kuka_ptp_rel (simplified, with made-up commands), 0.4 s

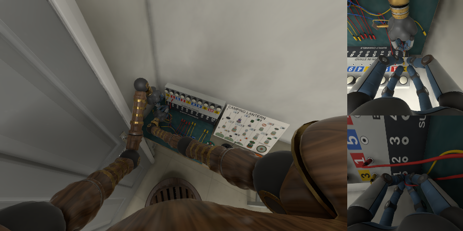R joints -21 31 -29 34 -75 -72 -19, 835 -74 65, 82 -56 -12, 32 63 -71, 1, tips 0 -12 180, 10 1 178, 0 8 177, -9 3 178. L joints -12 26 -5 99 11 -101 -60, 753 -2 254, 35 -26 -90, -8 95 -31, 19, tips 0 19 179, 20 0 179, 0 -19 179, -19 0 179. Torso joints 511. Base. Head -10 54. Camera 109 -13 945, 57 -11 -81, -18 -98 0

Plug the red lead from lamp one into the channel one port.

R: PTP_REL {A1 -0.41, A2 2.35, A3 -0.07, A4 -4.94, A5 0.04, A6 1.31, A7 2.63}
R: GRIP(0.0)
R: SET_thumb({thumb_x 0.0, thumb_y 4.0, thumb_z -3.0})
R: SET_index({index_x -5.4, index_y 0.1, index_z -4.5})
R: SET_middle({middle_x 0.1, middle_y -5.9, middle_z -5.0})
R: SET_ring({ring_x 5.5, ring_y 0.1, ring_z -4.6})
L: PTP_REL {A1 0.00, A2 0.15, A3 0.01, A4 -0.39, A5 0.02, A6 0.15, A7 -0.04}
L: GRIP(18.7)
SET_base({forward -0.4, left 0.0, turn_left 0.04})
